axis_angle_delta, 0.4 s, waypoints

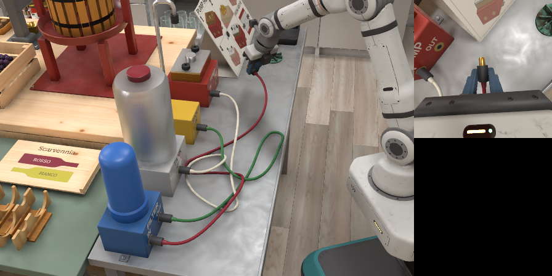R 344 -528 919, 18 -35 -92, -94 -33 -6, 20. Base. Camera 773 873 1846, -13 -75 -65, -97 22 -6

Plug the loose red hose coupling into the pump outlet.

position: 4.4 -0.1 -1.7; rotation: -0.03 0.08 1.00 25.7; gripper: 0.0
base: 0.0 0.0 0.0
